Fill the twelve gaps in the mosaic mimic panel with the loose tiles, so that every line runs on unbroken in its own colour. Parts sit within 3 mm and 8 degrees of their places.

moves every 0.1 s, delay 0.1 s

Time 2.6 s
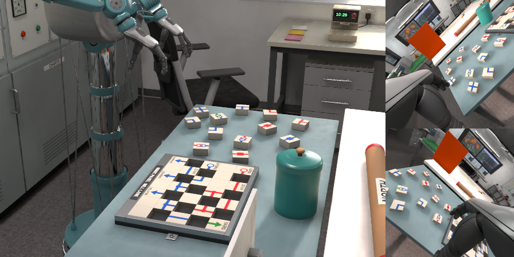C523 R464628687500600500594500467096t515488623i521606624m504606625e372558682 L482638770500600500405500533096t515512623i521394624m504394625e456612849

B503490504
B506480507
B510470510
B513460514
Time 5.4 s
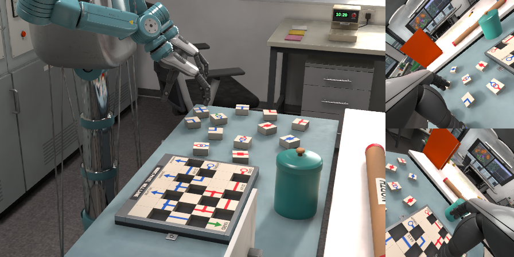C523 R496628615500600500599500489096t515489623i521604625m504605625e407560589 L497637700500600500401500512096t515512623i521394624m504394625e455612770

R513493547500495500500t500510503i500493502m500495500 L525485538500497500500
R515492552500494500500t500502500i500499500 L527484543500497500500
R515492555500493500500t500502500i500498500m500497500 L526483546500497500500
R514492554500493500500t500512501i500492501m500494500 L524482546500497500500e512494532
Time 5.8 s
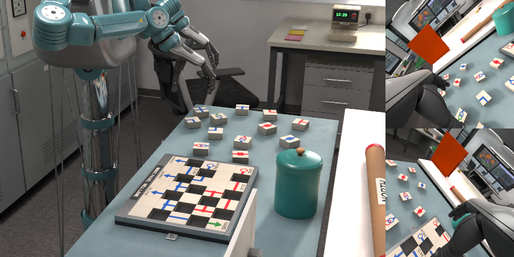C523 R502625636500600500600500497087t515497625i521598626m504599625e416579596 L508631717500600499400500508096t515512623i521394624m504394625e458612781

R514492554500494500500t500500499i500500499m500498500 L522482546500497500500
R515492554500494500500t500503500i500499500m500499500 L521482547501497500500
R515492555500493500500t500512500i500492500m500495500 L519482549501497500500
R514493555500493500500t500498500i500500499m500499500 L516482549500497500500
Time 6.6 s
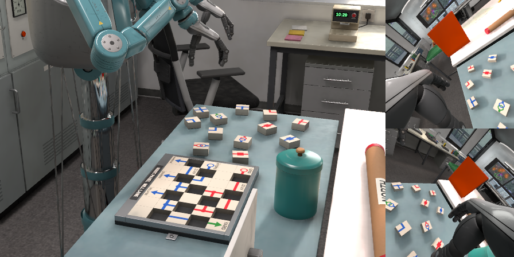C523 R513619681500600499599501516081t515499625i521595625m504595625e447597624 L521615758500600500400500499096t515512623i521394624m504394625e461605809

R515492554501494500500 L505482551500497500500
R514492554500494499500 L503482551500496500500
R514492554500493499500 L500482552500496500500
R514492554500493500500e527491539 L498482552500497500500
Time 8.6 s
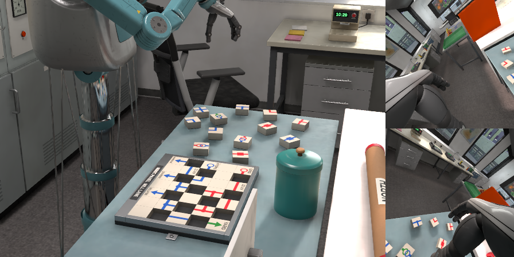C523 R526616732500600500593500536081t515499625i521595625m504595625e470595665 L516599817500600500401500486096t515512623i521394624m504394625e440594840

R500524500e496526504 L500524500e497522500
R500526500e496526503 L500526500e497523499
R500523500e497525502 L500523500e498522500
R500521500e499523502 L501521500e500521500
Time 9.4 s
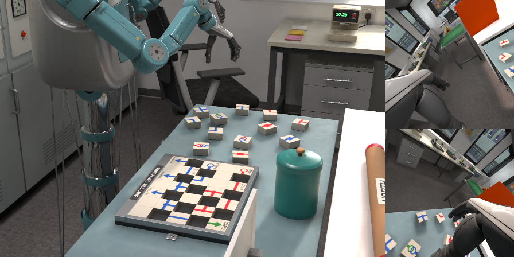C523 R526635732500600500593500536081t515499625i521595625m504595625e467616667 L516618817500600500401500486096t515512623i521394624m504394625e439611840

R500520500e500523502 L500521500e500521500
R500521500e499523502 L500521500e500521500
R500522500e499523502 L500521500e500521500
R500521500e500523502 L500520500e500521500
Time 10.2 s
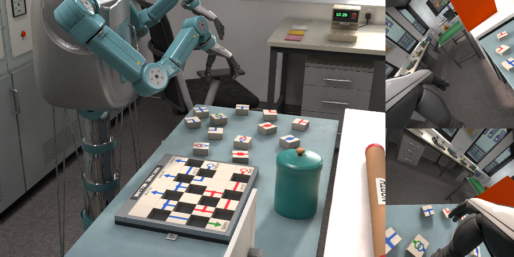C523 R526652732500600500593500536081t515499625i521595625m504595625e467635669 L516636817500600500401500486096t515512623i521394624m504394625e439629840

R500522500e500525503 L500522500e500522500
R500522500e499525503 L500523500e500523500
R500521500e500525503 L500522500e500522500
R500519500e500524503 L500519500e502521500
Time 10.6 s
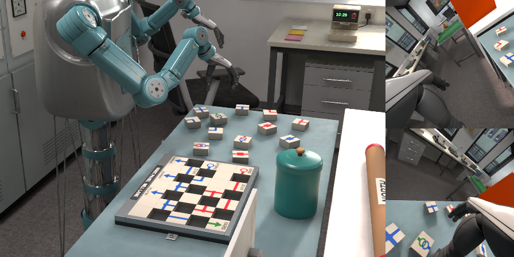C523 R526661732500600500593500536081t515499625i521595625m504595625e467646670 L516645817500600500401500486096t515512623i521394624m504394625e439638841

R500516500e501523504 L500516500e503519501
R500512500e501518505 L500511500e503515502
Re500511504 L500506500e502508501
hold
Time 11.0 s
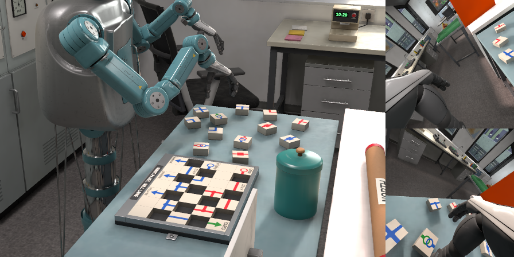C523 R526666732500600500593500536081t515499625i521595625m504595625e467653671 L516650817500600500401500486096t515512623i521394624m504394625e441644841

hold
hold
L500501500
hold
R498503502
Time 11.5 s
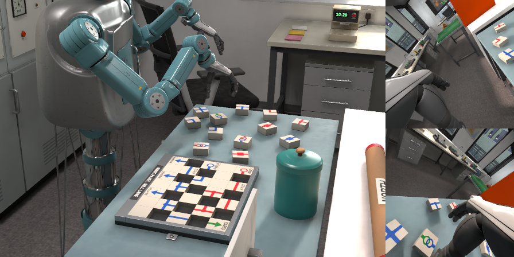C523 R526666732500600500593500536081t515499625i521595625m504595625e467653672 L516650817500600500401500486096t515512623i521394624m504394625e441644841

R490509510500501500500e500501498
R480515520500502500500e501500497
R473521528500504500500e502498499
R469524531500505500500e503496503
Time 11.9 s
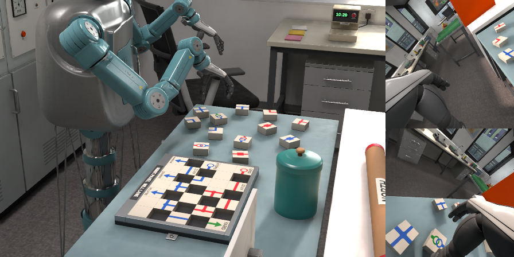C523 R519672740500600500594500533081t515499625i521595625m504595625e467653671 L516650817500600500401500486096t515512623i521394624m504394625e441644841

R472523528500504501500e505495504
R478518522501503501500e505494504
R489510512e503496503
hold
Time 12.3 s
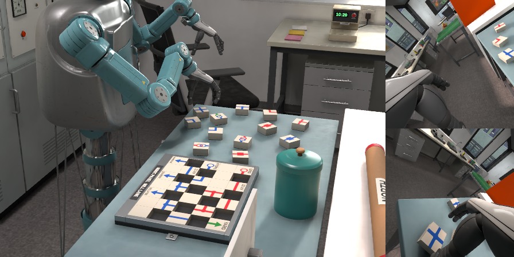C523 R510679749500600500596500528081t515499625i521595625m504595625e469651673 L516650817500600500401500486096t515512623i521394624m504394625e441644841

hold
hold
R500501500i500498500
R500510500t500506500i500493500m500494500e502499496
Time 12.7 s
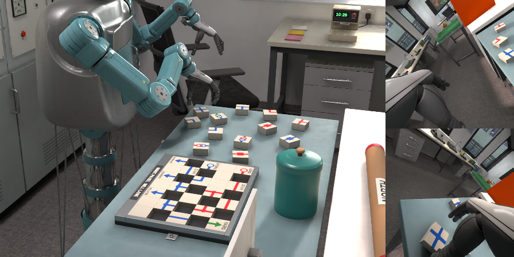C523 R510679749500600500596500528081t515499625i521595625m504595625e469651673 L516650817500600500401500486096t515512623i521394624m504394625e441644841

R500520500t500511500i500487500m500488500e504497493
R501521499t500511500i500487500m500488500e506495492
R500517500t500511500i500487500m500488500e506494494
R500510500t500510500i500488500m500488500e504496496
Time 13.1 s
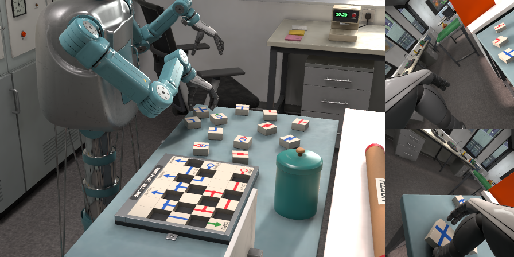C523 R510687749500600500596500528056t515510625i521580625m504583625e471649670 L516650817500600500401500486096t515512623i521394624m504394625e441644841

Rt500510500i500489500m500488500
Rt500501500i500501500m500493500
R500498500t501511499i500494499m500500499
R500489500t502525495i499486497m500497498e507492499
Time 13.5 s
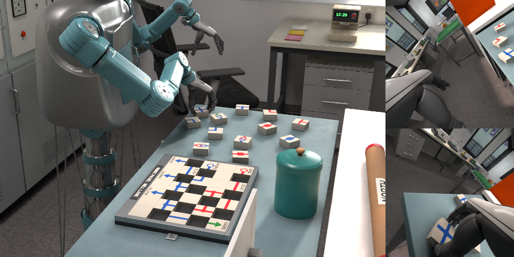C523 R510687749500600500596500528047t515513625i521575625m504575626e471649670 L516650817500600500401500486096t515512623i521394624m504394625e441644841

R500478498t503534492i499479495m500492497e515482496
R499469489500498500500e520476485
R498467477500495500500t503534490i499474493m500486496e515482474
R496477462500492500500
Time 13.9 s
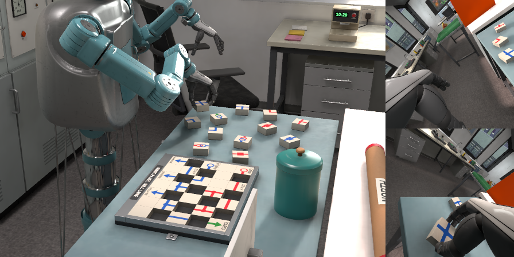C523 R509676744500600500595500531044t516516624i521575625m504576625e478641664 L516650817500600500401500486096t515512623i521394624m504394625e441645841

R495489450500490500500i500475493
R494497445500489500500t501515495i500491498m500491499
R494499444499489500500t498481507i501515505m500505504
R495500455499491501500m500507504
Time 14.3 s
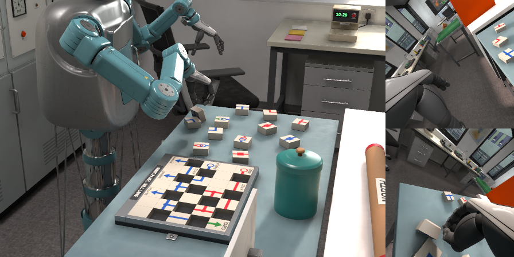C523 R507673722501600500589499545001t517543619i520556622m504561623e474641640 L516650817500600500401500486096t515512623i521394624m504394625e441645841

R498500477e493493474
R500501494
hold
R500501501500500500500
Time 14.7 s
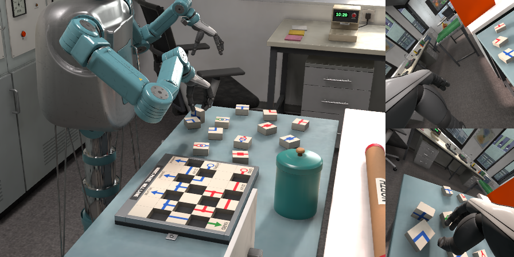C523 R507673716500600500587500549028t515525624i521569625m504569625e472639633 L516650817500600500401500486096t515512623i521394624m504394625e441644841

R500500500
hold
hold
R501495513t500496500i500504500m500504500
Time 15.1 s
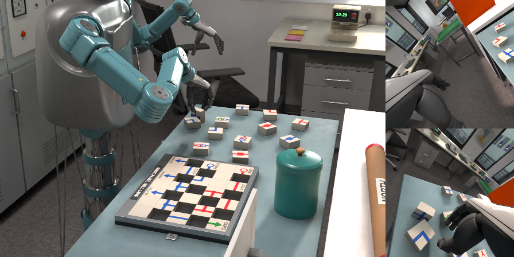C523 R507673716500600500587500549029t515525624i521569625m504569625e472639633 L516650817500600500401500486096t515512623i521394624m504394625e441644841

R503489527t500491500i500510500m500510500
R504484538t500486500i500515500m500515500
R505482543t500483500i500517500m500517500
R504481545t500481500i500518500m500518500
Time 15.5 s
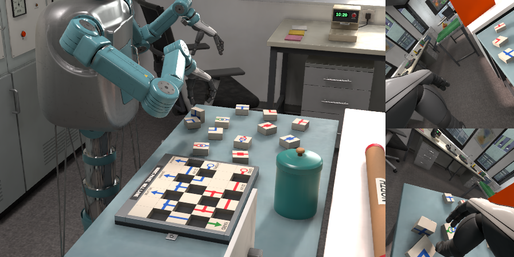C523 R508668730500600500587500549056t515512624i521583625m504583626e478637647 L516650817500600500401500486096t515512623i521394624m504394625e441644841

R504482544
R504484540e513483538
R503486533e513476529
R502492519e509482515
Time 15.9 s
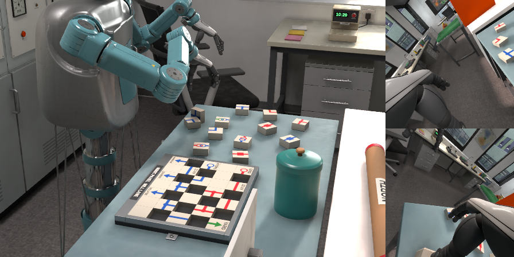C523 R509661747500600500587501549082t515498624i521595625m504595626e484630664 L516650817500600500401500486096t515512623i521394624m504394625e441644841

hold
R500500500
hold
hold
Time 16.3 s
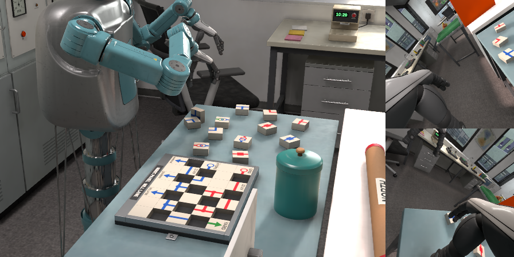C523 R509660749500600500587500549082t515498624i521595625m504595626e485629665 L516650817500600500401500486096t515512623i521394624m504394625e441645841

R500502499497493498500e505488494
R499504497495485496500e507482490
R498504495494482495500
R497504495494482495500
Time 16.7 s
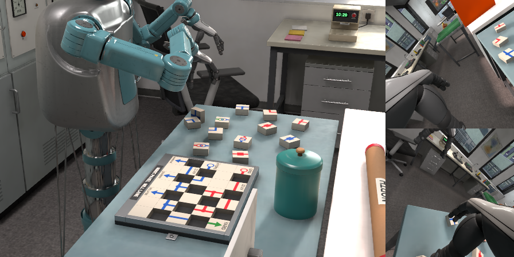C523 R509661748505600495578499563082t515498624i521595625m504595626e487624662 L516650817500600500401500486096t515512623i521394624m504394625e441644841

R498505496494482495500
R498505496494482495500
R498504496495482495500
R497505495496482494500
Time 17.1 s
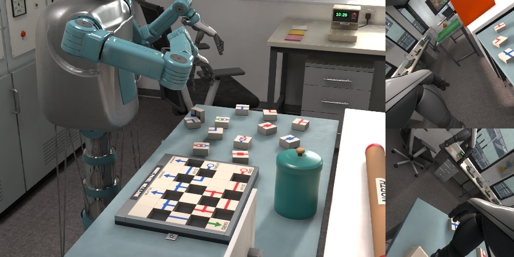C523 R509663746515598489559500581082t515498624i521595625m504595626e487622658 L516650817500600500401500486096t515512623i521394624m504394625e441645841

R497505495496481494500
R498505495496482493500e498501488
R498504496497482493500
R497505495498482493500
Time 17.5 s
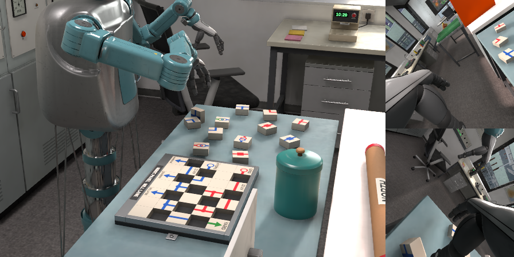C523 R508665744528596490535500594082t515498624i521595625m504595626e486622653 L516650817500600500401500486096t515512623i521394624m504394625e441644841

R497505494498482493500
R497505494498482493500
R498505495499482493500
R498505494499482492500
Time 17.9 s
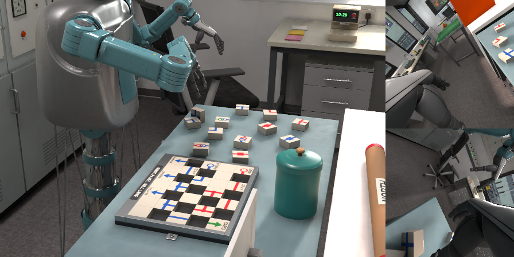C523 R508667742540592497509500600082t515498624i521595625m504595626e486621647 L516650817500600500401500486096t515512623i521394624m504394625e440644841

R498505494500482492500
R498505494500482493500
R498505494501482493500
R498505493501482493500
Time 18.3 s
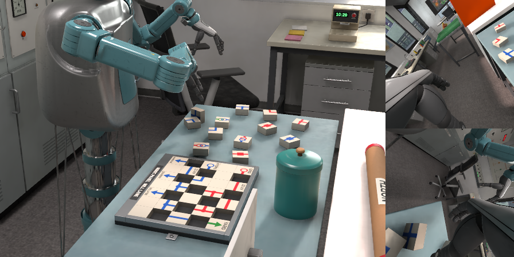C523 R507669740549587509483500599082t515498624i521595625m504595625e485619641 L516650817500600500401500486096t515512623i521394624m504394625e440644841

R498505493502482493500
R499505494502482493500
R499506493503482493500e500483490
R498506493503482493500e502478493
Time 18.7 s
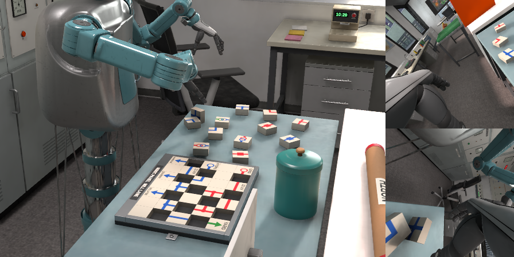C523 R506671737553581525458500591082t515498624i521595625m504595625e484614635 L516650817500600500401500486096t515512623i521394624m504394625e440644841

R499505494503483494500
R499504494503484494500e503477500
R500504494504485494500e498496495
R501505494504485495500e491523488
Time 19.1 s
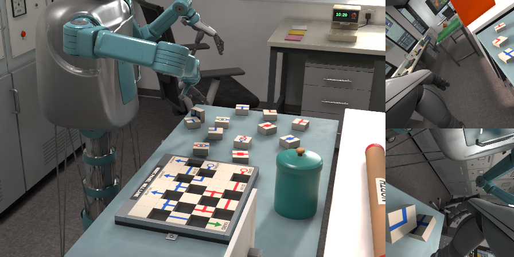C523 R506672735553574541438500578082t515498624i521595625m504595625e485606633 L516650817500600500401500486096t515512623i521394624m504394625e440644841

R500504495504487496500e488534487
R499502497502492497500
hold
R499499501500499500500
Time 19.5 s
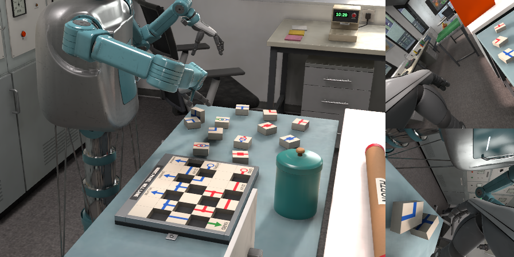C523 R506673734550571550429500570082t515498624i521595625m504595625e481615630 L516650817500600500401500486096t515512623i521394624m504394625e441644841

hold
hold
R498512502500501500500
R496523504500502500500
